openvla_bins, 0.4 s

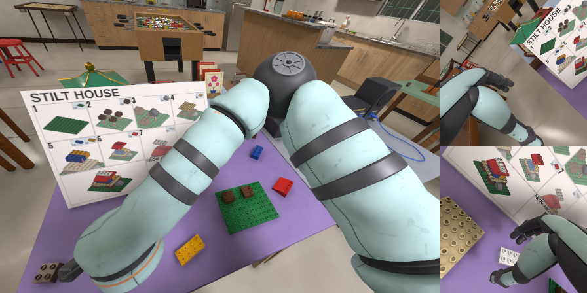R -164 175 375, -9 72 69, -24 -69 69, 58, tips 13 4 104, 18 74 105, 3 75 105. L -412 12 60, -10 72 69, 34 68 -65, 81, tips 13 10 103, 18 -89 104, 3 -90 105. Base. Head -21 29. Camera 1245, 10 -72 -69

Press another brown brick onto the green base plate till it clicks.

88 139 111 137 62 65 184 128 128 128 128 128 128 128 128 128 128 128 128 128 128 128 255 128 128 128 128 128 128 128 128 128 128 128 128 128 128
